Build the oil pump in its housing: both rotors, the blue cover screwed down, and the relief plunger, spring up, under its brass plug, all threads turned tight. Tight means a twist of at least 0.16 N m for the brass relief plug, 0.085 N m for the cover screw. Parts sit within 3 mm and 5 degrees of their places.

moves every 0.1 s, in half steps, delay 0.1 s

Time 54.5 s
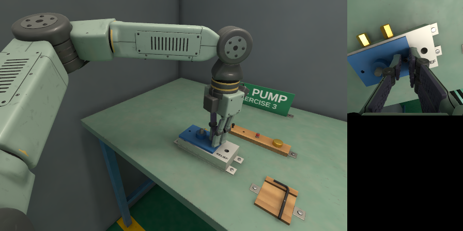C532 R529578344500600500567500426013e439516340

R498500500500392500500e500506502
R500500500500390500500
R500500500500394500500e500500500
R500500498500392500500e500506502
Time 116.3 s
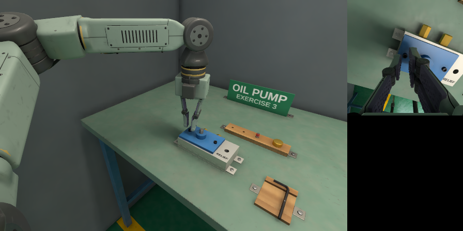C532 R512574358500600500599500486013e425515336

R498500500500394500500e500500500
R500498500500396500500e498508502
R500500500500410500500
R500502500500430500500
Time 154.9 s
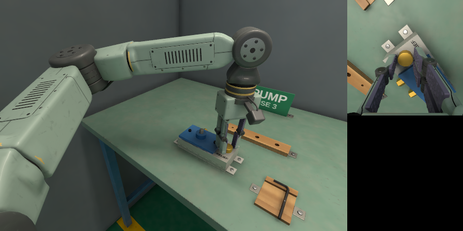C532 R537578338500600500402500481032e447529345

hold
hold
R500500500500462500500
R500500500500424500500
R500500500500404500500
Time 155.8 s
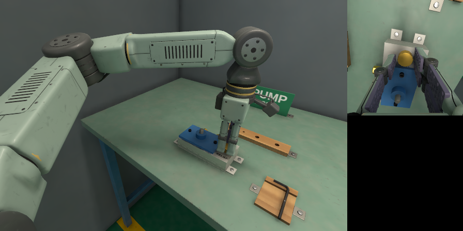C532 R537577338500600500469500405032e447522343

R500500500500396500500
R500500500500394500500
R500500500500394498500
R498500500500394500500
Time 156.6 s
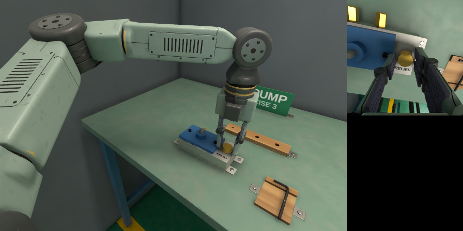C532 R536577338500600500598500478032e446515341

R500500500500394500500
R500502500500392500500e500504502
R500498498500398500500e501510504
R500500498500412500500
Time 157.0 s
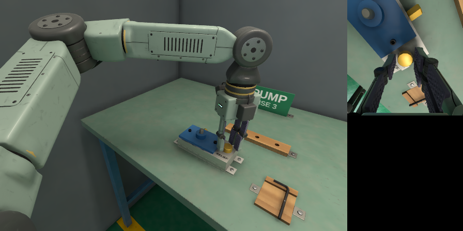C532 R536577338500600500589500545032e446516341

R500500500500434500483
R500500500500484500500
R500500502500532500500
R500502502500570500500
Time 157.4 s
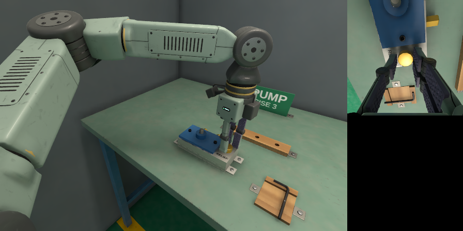C532 R536577338500600500585500553026e446515341

R500500500500596500500e500532510
R500500500500606500500
R500500500500608500500
R500500500500608500500
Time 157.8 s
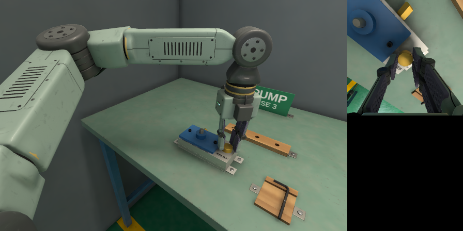C532 R536577338500600500599500488025e446521343

R500500500500608500500
R500500500500606500500
R500500500500608500500e505532507
R500500500500608500500
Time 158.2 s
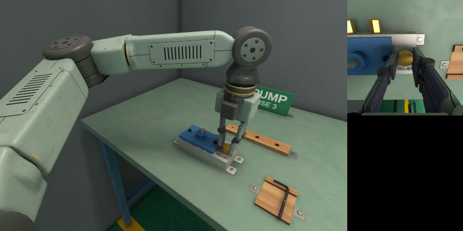C532 R536577338500600500559500420025e447527344

R500500500500606500500
R500500500500608500500
R500500500500608500500
R500500500500608500500e500490498
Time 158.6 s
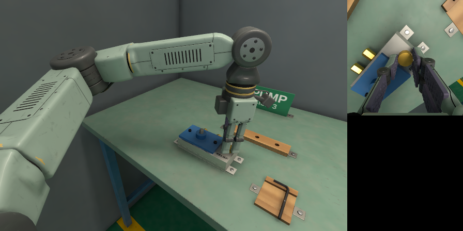C532 R536577338500600500473500404025e447532345

R500500500500608500500
R500500500500608500500
R500500500500608500500
R500500500500598500500e502498500
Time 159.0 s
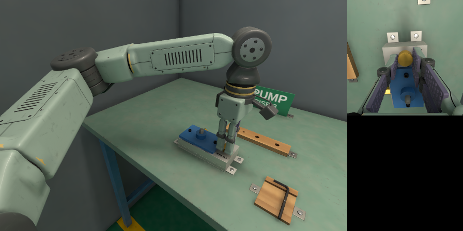C532 R536577338500600500418500443025e448532345

R500500500500584500510e497478496
R500500500500552500508
hold
hold
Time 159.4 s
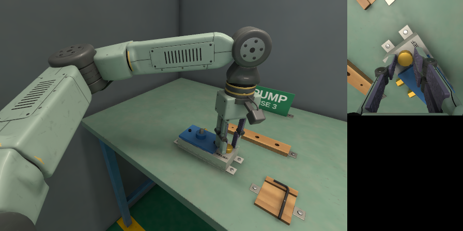C532 R536578338500600500402500480033e447529345

hold
hold
R500500500500462500500
R500500500500422500500
R500500500500402500500
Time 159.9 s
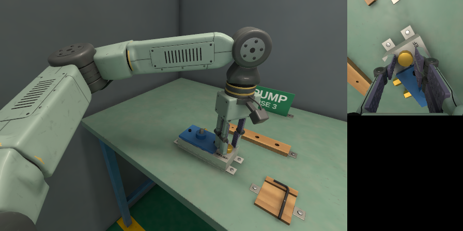C532 R537578338500600500411500454033e447528344

R500500500500394500500
R500500500500392500500
R500500500500392500500
R500500500500392500500
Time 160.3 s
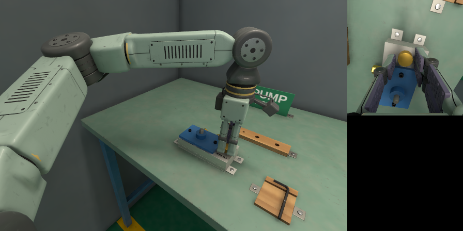C532 R536578338500600500471500404033e446522343

R500498500500390500500
R498500500500388500500
R500500500500392500500
R500500500500390500500e499488496
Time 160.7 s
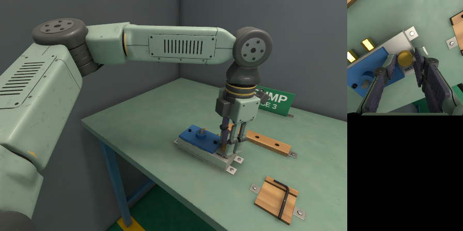C532 R536578338500600500550500414033e446515341

R500500500500392500500e500506502
R500500500500390500500
R500500500500390500500e500502500
R500498500500390500500e500506502
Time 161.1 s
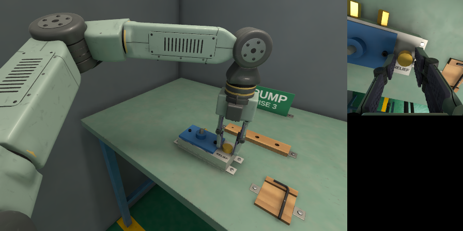C532 R536577338500600500598500478033e446515341

R500500500500392500500e500494498
R500500500500390500500e498500500
R500500498500392500500e500500500
R500500500500408500500
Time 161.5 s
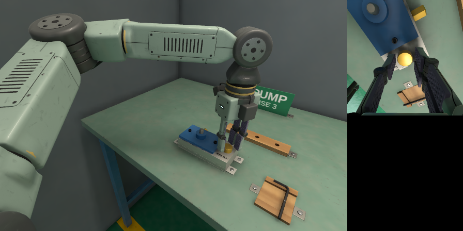C532 R536578338500600500584500554033e446515341

R500500500500432500482
R500500500500482500500
R498500500500528500500
R500500500500566500500
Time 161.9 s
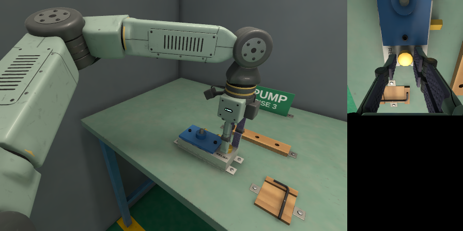C532 R536577338500600500572500569026e446514340

R500500500500590500500
R500500502500598500500
R500500502500600500500e502532510
R500500502500600500500
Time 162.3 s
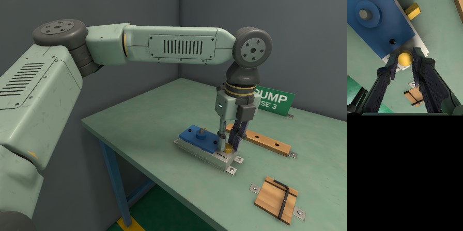C532 R536578338500600500600500497025e446520342

R500500502500600500500
R500500502500600500500
R500500500500602500500
R500500500500600500500
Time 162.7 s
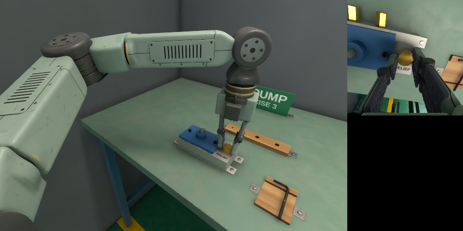C532 R536578338500600500577500436025e446525344

R500500500500600500500e503526506
R500500502500600500500
R500500500500602500500
R500500500500600500500
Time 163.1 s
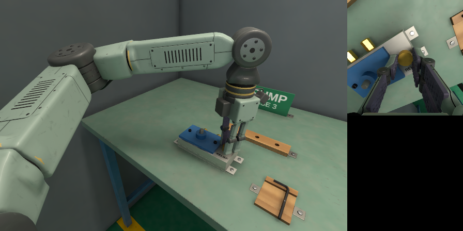C532 R536578338500600500513500401025e447530345

R502500500500600500500
R502500500500600500500e498488498
R500500500500600500500
R500500500500602500500
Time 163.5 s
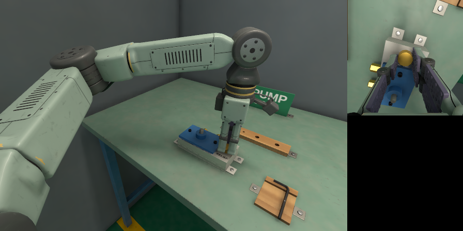C532 R536578338500600500442500419025e447530345

R500500500500598500500
R502500500500590500500e498500500
R502500500500580500510e495480497
R500500500500548500508
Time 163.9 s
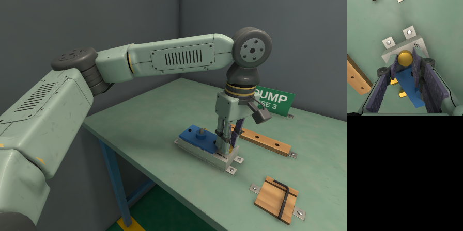C532 R537578338500600500404500473027e447529345

hold
R500500500500502500500
R500500500500500500500
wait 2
R500500500500462500500
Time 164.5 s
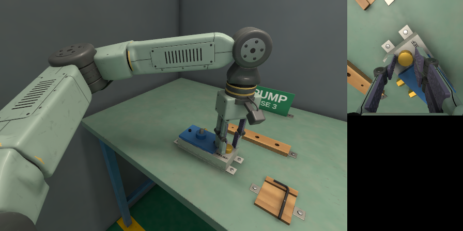C532 R537578338500600500402500480033e447529345

R500500500500422500500
R500500500500400500500
R500500500500392500500
R500500500500390500500
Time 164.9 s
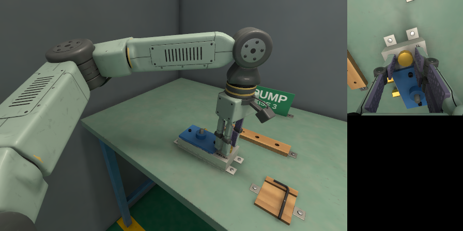C532 R537578338500600500429500430033e447525344

R500498500500388500500
R500498500500388500500
R500500500500388500500
R498500500500388500500
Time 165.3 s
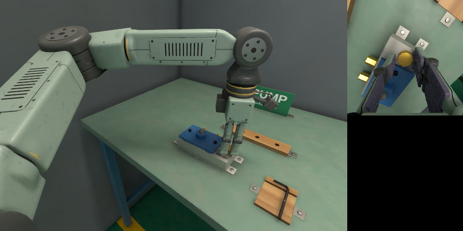C532 R537578338500600500513500401033e446518342

R498500500500388500500
R500500500502388500500e498496498
R500500500502390500500e498506502
R500500500500388500500e500500500
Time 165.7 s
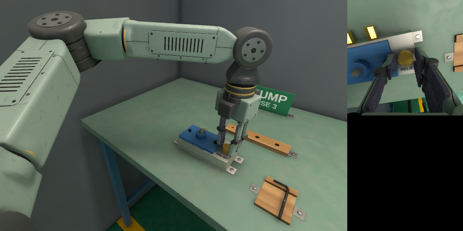C532 R536578338500600500576500435033e446516341

R500498500500390500500e498502500
R500500500500390500500
R500502500500390500500e500500500
R500500500500390500500e496506503
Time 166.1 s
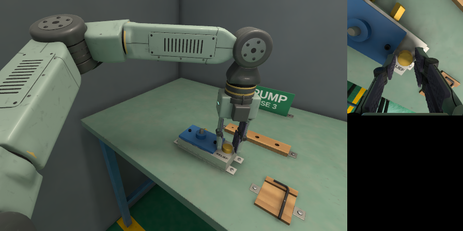C532 R536578338500600500599500511033e446515341

R500500498500392500500
R500500500500406500500e501482494
R500500500500430500482
R500500500500478500500
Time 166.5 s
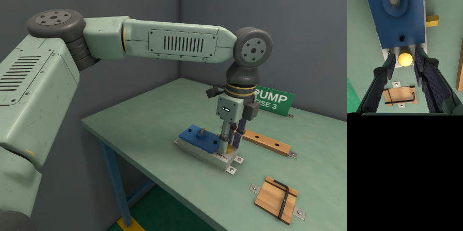C532 R536578338500600500566500575033e446513340

R500498500500528500500
R500500500500568500500
R500500500500592500500
R500500500500602500500
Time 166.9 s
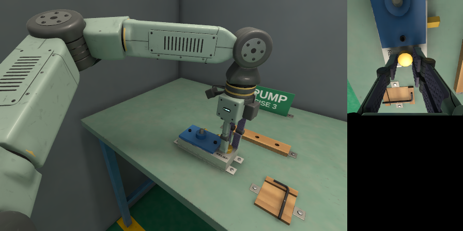C532 R536578338500600500584500554026e446516341

R500500500500602500500
R500500500500600500500
R500500500500604500500e502534510
R500500500500602500500
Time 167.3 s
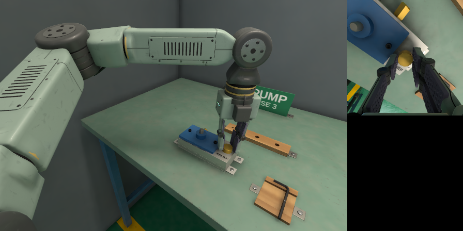C532 R536578338500600500598500482025e446522343

R500500500500602500500
R500500500500602500500
R500500500500600500500
R500500500500600500500
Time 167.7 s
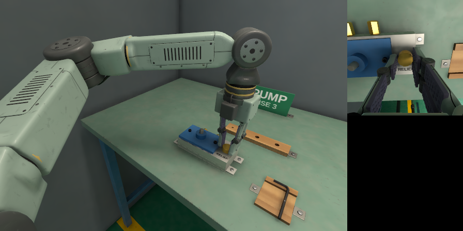C532 R536578338500600500558500419025e447527344

R500500500500602500500
R500500500500604500500e509526505
R500500500500600500500
R500498500500604500500e500492498
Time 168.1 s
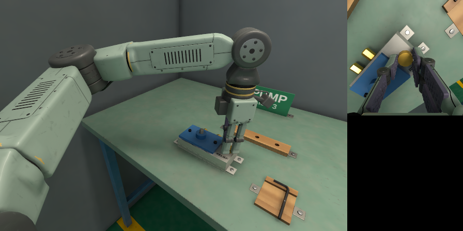C532 R536578338500600500487500401025e447532345

R500498500500604502500
R500498500500602500500
R500498500500602500500
R500498500500592500500e504506501
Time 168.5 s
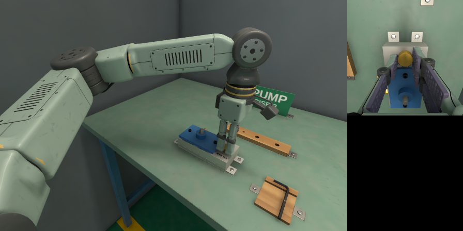C532 R537578338500600500422500437025e448532345

R500498500500582500510e497478496
R500498500500548500507
hold
hold
